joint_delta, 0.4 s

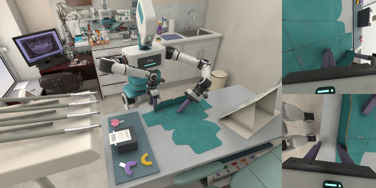R joints 117 27 -118 123 101 -63 8, 347 -81 16, 4 4 -100, 99 -17 3, 70. L joints 72 41 -76 89 -68 66 -150, 482 53 18, -9 -67 -74, -12 -73 68, 0. Torso joints 300. Base. Camera 1100 -512 742, -75 33 -58, 43 90 -4

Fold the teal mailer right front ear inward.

R479432515401526499466501 L496494492499495501502501 B500500500
